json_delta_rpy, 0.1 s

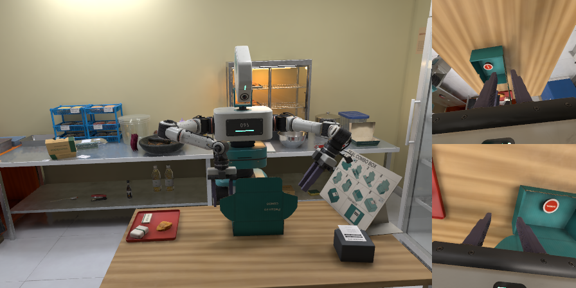R 508 -146 123, 17 0 -99, 3 100 1, 61. L 595 193 231, -2 -55 -83, 100 -3 0, 33. Base. Camera 1769 -197 768, -96 2 -27, 3 100 -3

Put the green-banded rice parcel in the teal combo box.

{"right": {"position": {"x": 3.2, "y": -31.2, "z": 1.0}}}
